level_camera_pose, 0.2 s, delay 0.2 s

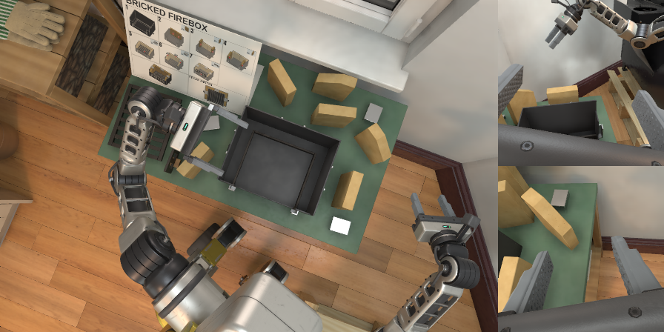R 454 911 2, 6 67 74, 100 0 -8, 60. L -48 772 116, 88 13 -45, -47 27 -84, 110. Base. Camera 1184, -1 100 10, 100 1 0
R613728251506567574600500492060 L488693279588513455453527416110 B500500500

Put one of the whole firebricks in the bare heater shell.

L501703286590525464458522412094
